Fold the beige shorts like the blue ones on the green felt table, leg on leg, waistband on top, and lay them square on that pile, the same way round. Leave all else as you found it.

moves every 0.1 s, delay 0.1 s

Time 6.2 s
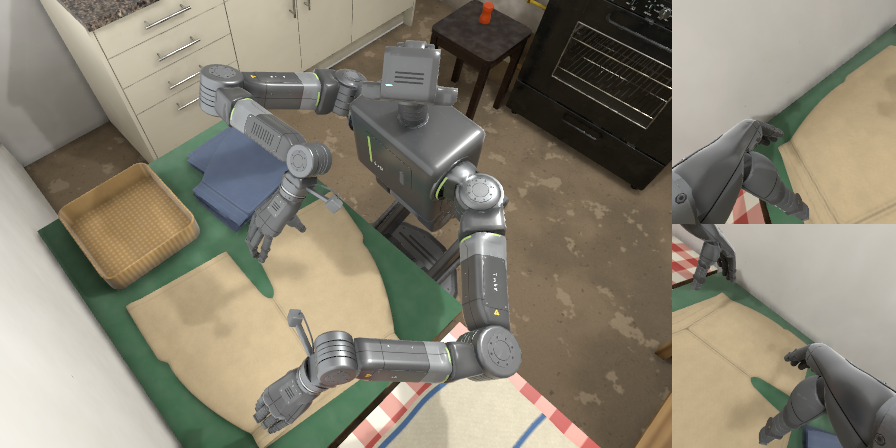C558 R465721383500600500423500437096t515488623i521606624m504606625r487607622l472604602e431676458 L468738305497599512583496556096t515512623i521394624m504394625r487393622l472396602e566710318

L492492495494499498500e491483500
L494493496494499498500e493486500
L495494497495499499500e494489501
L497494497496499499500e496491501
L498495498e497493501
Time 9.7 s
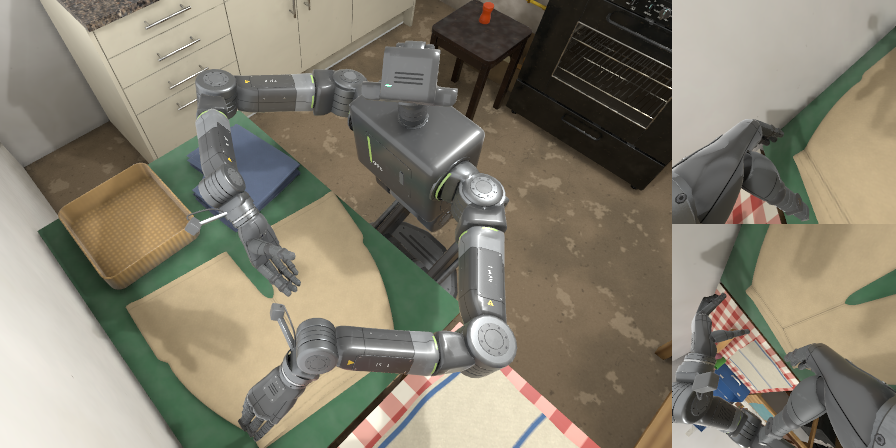C558 R466700352569484429505598482096t515488623i521606624m504606625r487607622l472604602e424689469 L464734301500600500582500558096t515512623i521394624m504394625r487393622l472396602e562701318

R410473476499540448500e496514512
R398481486498541448500e496514512
R400488493497540446500e497514508
R425495494497535444500e499512500
R458496490497528442500e501507491
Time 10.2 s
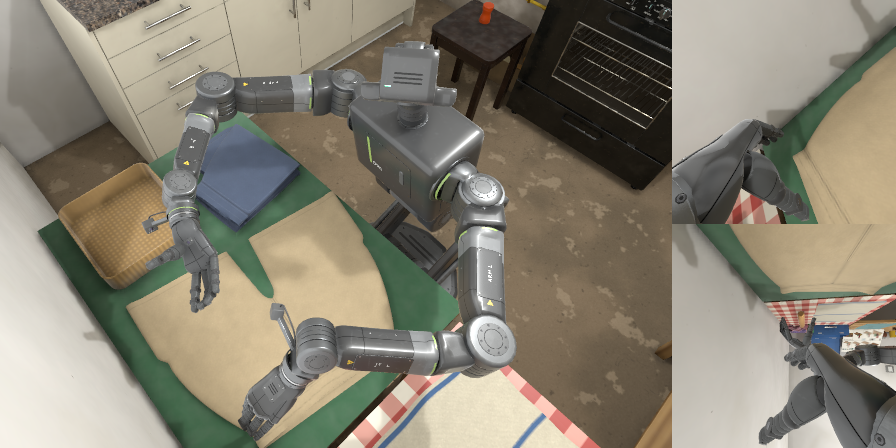C558 R413691343471460413567557452096t515488623i521606624m504606625r487607622l472604602e423696474 L464734302500600500582500558096t515512623i521394624m504394625r487393622l472396602e562701318

R485503488497522443500e502505486
R493513490499521444500e502506484
R486519496500522445500e503503486
R473525506501526446500
R462522516500530449500
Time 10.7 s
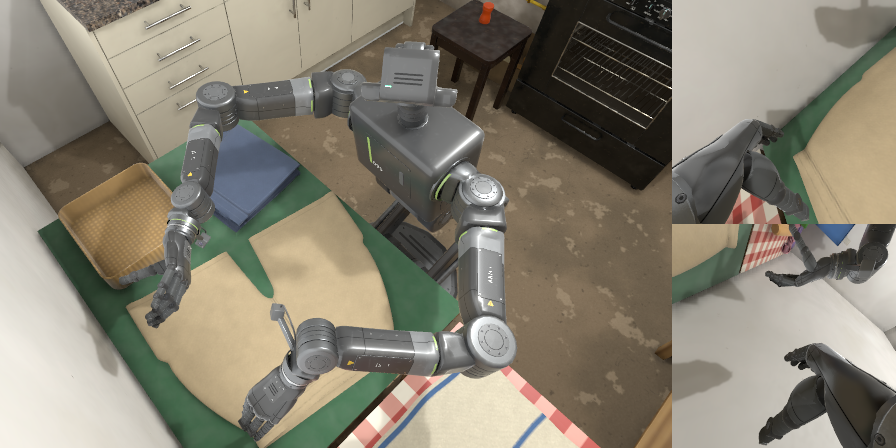C558 R400701341422520440557482420096t515488623i521606624m504606625r487607622l472604602e424697467 L464734301500600500582500558096t515512623i521394624m504394625r487393622l472396602e562701318

R461525523499531452500e501497494
R467525526499531455500e501495495
R476524527499530458500e502495495
R486522526499529462500e502496494
R493521526499527465500e502496496
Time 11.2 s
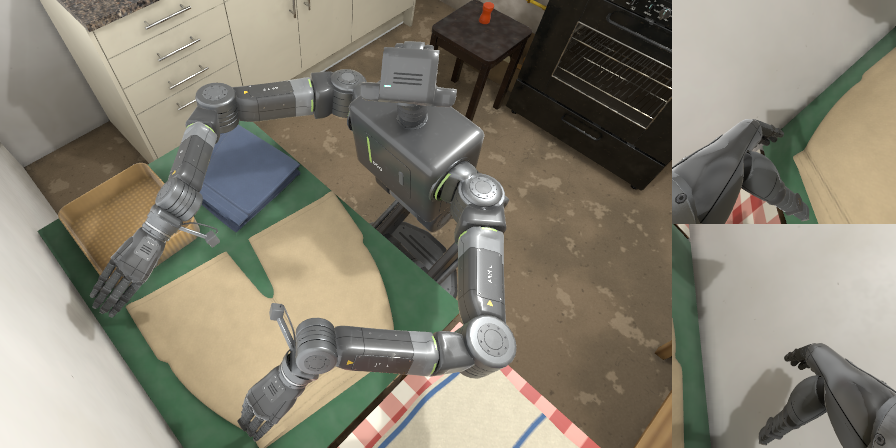C558 R385717355443580480480463409096t515488623i521606624m504606625r487607622l472604602e425695465 L464734301500600500582500558096t515512623i521394624m504394625r487393622l472396602e562701318

R498520524500525469500e502497496
R501515522501523473500e502496495
R506513519502520476500e502498495
R507510517502517480500e501498495
R507507514501515484500e501498496
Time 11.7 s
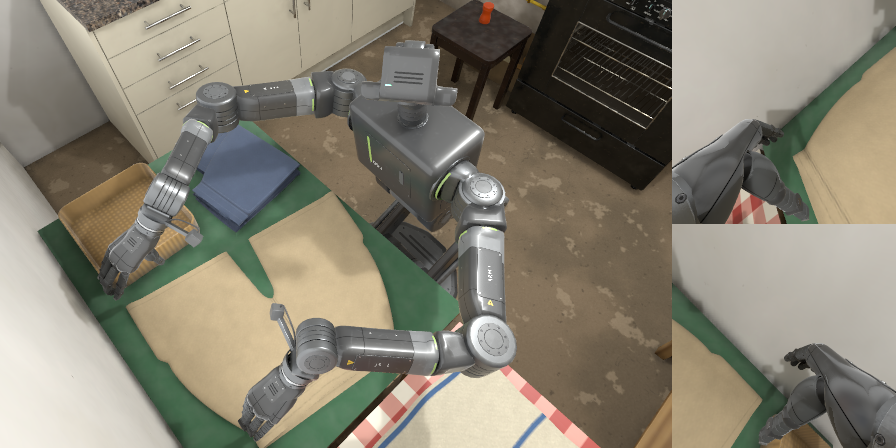C558 R388728367486599498431489429096t515488623i521606624m504606625r487607622l472604602e425694464 L464734301500600500582500558096t515512623i521394624m504394625r487393622l472396602e562701318

R507506511501512487500
R506502509501509490500
R504502507501505493500
R502501504501503496500
hold
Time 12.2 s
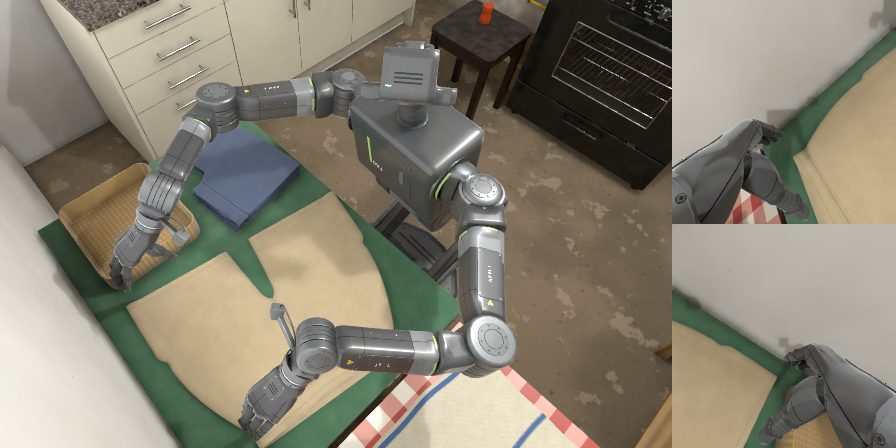C558 R391729371500600500422500438096t515488623i521606624m504606625r487607622l472604602e425694463 L464734301500600500582500558096t515512623i521394624m504394625r487393622l472396602e562701318

hold
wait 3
R501498502
hold
R501498502
hold
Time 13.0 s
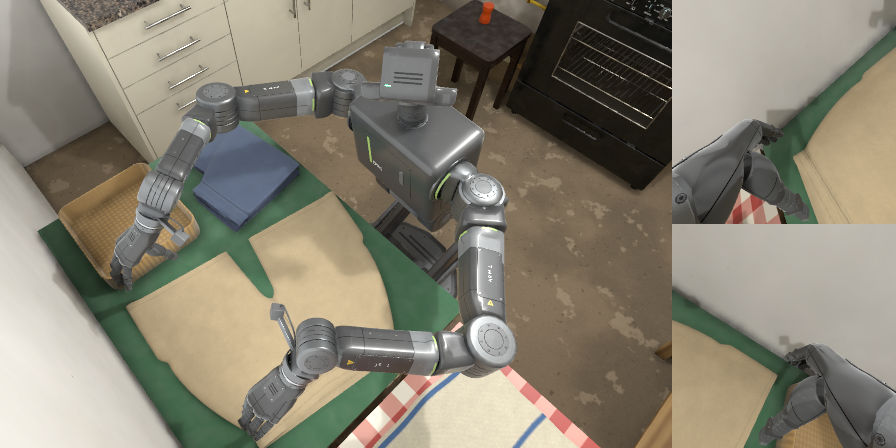C558 R391729371500600500421500438096t515488623i521606624m504606625r487607622l472604602e425693463 L464734301500600500582500558096t515512623i521394624m504394625r487393622l472396602e562701318

hold
R500500501t500501500i500499500m500499500r500499500l500499500 L500500501t500499500i500501500m500501500r500501500l500501500
R498502500t500505501i500495501m500495500r500495500l500497502 L499501500t500496501i500505501m500505500r500505500l500503502
R496505499i500494501 L498504499t500495501i500506501r500505500
R495508498t500507501i500493501m500495500r500495500l500496502 L497506499t500492501i500507501m500505500r500505500l500504502
R493511496t500506500i500495500m500495500r500495500l500497501 L496509498i500505500m500505500r500505500l500503501
R492513495t500506500i500495500m500495500r500495500l500496502 L496511497t500495500i500505500m500505500r500505500l500504502
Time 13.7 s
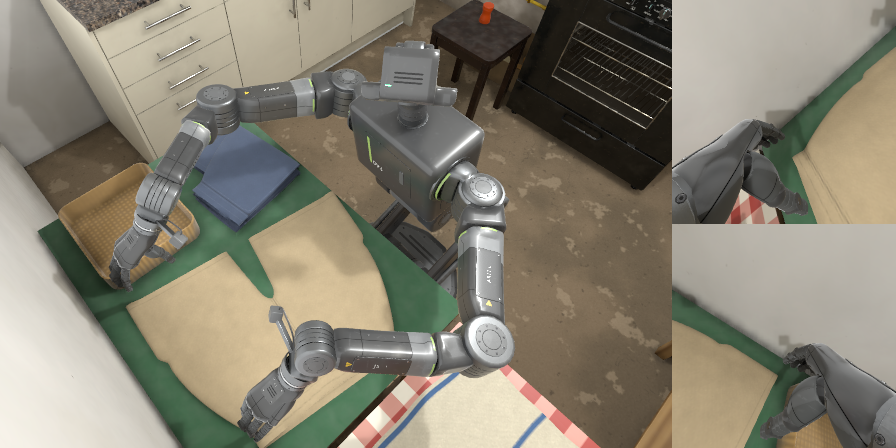C558 R389732370500600500421500438089t515495624i521598626m504601625r488601622l472600605e426695462 L463736301500600500582500558088t515505624i521402626m504400625r488399622l472400605e561703319

R490515495t500505500i500496500m500495500r500495500l500496502 L495513496t500496500i500504500m500505500r500505500l500504502
R489517494t500506500i500495500m500495500r500495500l501493503 L494513495t500495500i500505500m500505500r500505500l501507503
R488519494t500506500i500495500m500495500r500495500l501494503 L493515495t500495500i500505500m500505500r500505500l501506503
R488520493t500506500i500496500m500495500r500495500l500493502 L493516495t500495500i500504500m500505500r500505500l500507502
R487520493t500505500i500495500m500495500r500495500 L493516495t500495500i500505500m500505500r500505500
